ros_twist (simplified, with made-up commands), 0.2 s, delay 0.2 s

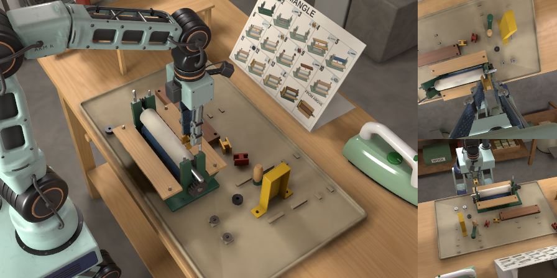R 390 -38 267, -1 0 -100, -1 -100 0, 25. Base. Camera -9 -695 1112, 37 55 -75, 83 -56 0

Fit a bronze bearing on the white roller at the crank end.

twist: {linear: {x: 0.000, y: 0.001, z: -0.054}, angular: {x: 0.00, y: 0.00, z: 0.00}}
gripper: {position: 0.000}
cmd_vel: {linear: {x: 0.000, y: 0.000}, angular: {z: 0.00}}
